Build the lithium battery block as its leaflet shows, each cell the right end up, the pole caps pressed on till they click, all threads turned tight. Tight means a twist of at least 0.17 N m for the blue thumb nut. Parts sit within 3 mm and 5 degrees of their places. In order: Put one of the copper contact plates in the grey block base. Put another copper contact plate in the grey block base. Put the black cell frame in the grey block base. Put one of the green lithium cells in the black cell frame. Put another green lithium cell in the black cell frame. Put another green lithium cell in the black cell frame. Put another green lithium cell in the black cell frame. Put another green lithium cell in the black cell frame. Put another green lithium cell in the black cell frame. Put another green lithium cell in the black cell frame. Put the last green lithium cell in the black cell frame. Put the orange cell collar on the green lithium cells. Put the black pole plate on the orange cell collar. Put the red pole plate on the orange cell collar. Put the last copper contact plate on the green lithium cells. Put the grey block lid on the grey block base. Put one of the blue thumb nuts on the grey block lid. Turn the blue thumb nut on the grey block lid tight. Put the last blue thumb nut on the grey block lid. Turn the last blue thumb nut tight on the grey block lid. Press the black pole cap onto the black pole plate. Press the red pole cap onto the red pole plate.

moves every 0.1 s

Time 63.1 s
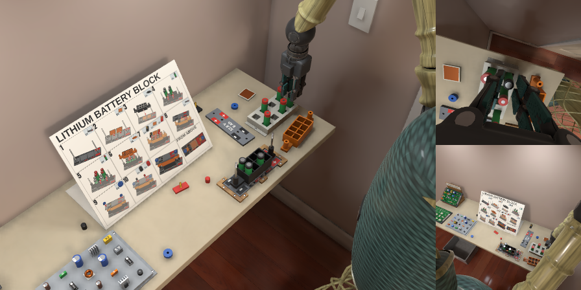C548 R558754542500600500572500431026e598587512

R500501500
hold
hold
R500500499500500500482
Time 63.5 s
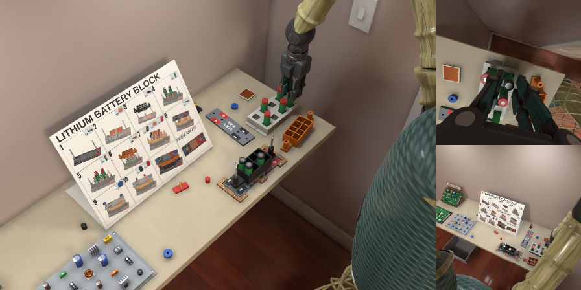C548 R558755543500600500572500431026e597587512

hold
hold
hold
R500497500
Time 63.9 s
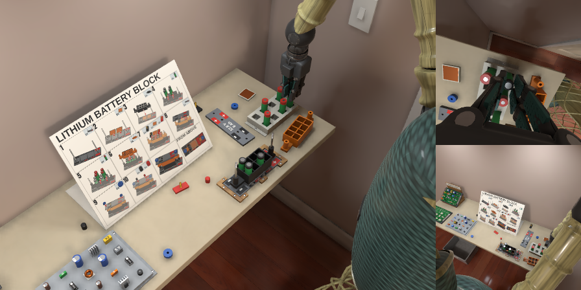C548 R558755542500600500572500431017e597587512

R500487500e514494496
R500475499e522487490
R500462498
R498453496
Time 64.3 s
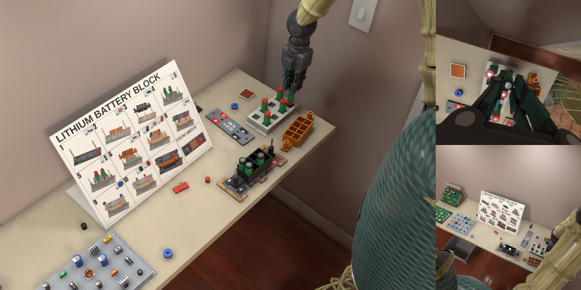C548 R558745542500600500572500431017e605582507

R493452488
R488458479
R482473469e505486471
R477487460e493491475
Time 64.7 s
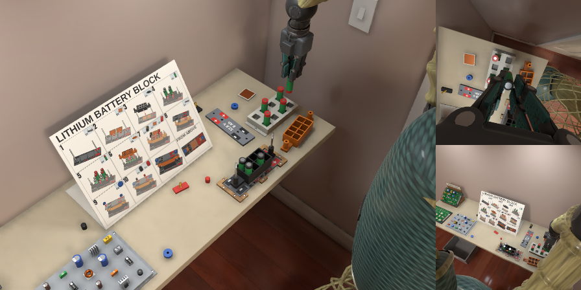C548 R553728534500600501572501431017e612573493

R475498455e482494476
R474503453e477496478
R473505452499501501500e475497479
R473505452e475498478
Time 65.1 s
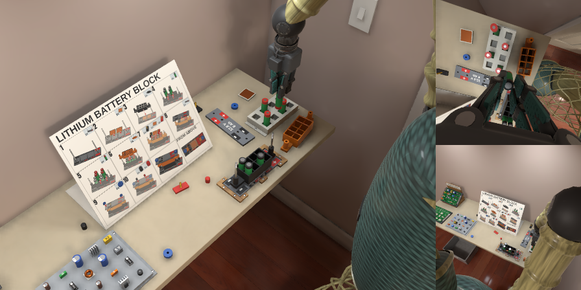C548 R543728514500600501572501430017e602571482

R473506452e475500477
R474506452e476501477
R475505453e477501478
R476506455e478502479
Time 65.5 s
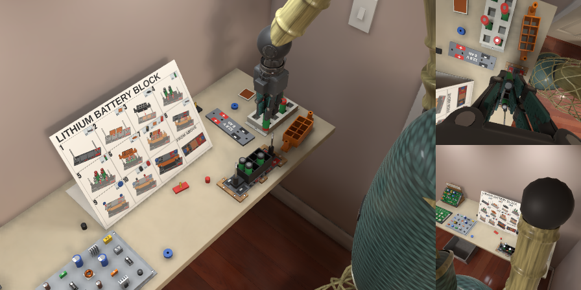C548 R533730496500600501571501430017e591571470

R478508461e479504483
R482511470e480506488
R488516480e479508495
R494519488500501500500e479509501
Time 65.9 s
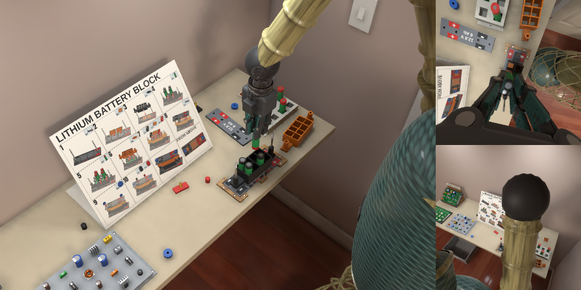C548 R525734481500600501571500430017e582573463

R497515495e485507504
R499508498e492504503
R500503499e497502502
Re499501501
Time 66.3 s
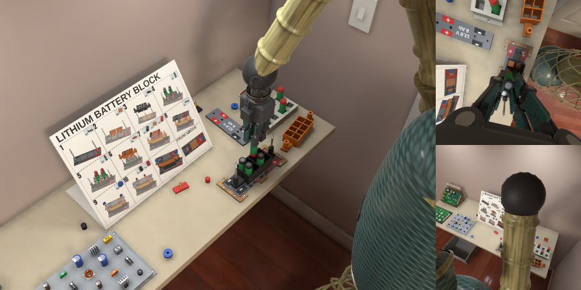C548 R524739479500600501571501429017e577575464

hold
R500500500
hold
hold
hold
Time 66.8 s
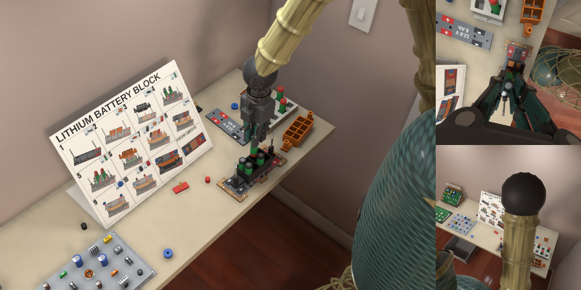C548 R524740479500600501571501429017e577575464

R501504500499499500500
R501508499
R501508500
R500505500
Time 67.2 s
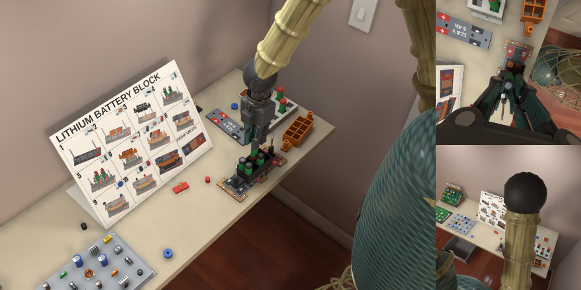C548 R524743479500600500571500430017e575577466

R500503499
R500503499
hold
hold
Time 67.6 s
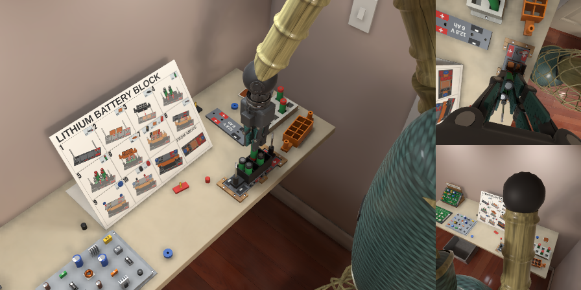C548 R524744479500600500571500430017e574577466

hold
R500506500
R500513500
R500515500
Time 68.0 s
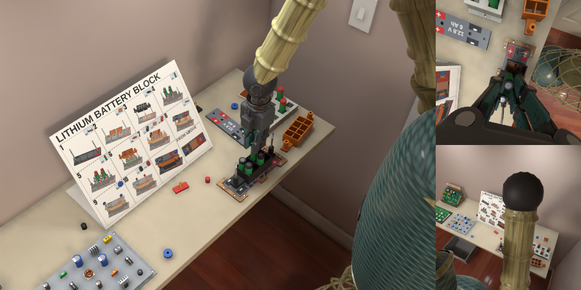C548 R524747479500600500571500430017e571579466

R500511499
R500506499
R500503499
hold
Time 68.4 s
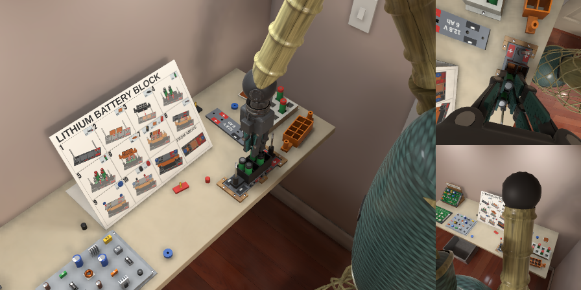C548 R524750479500600500571500430017e568581467

R500501500500500500510
R500500500500500500509
hold
hold
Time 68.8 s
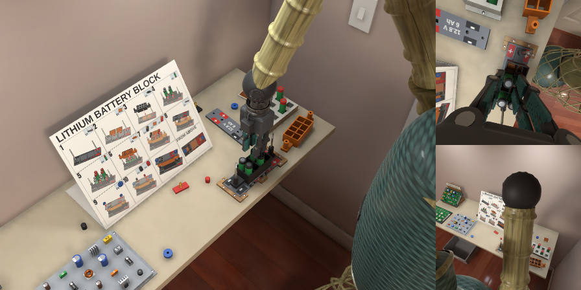C548 R524750479500600500571500430026e568581467

R500498500
R501488500
R502476502
R504471511
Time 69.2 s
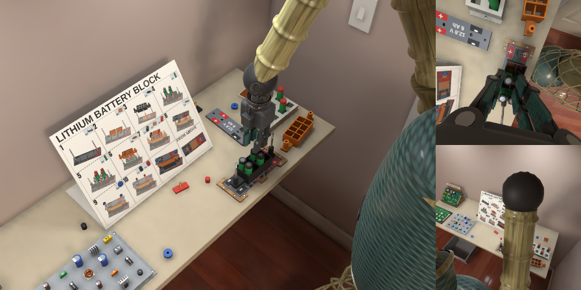C548 R525745479500600500571500430026e573578466

R507474522
R510487533
R512501540
R514510545e506508535
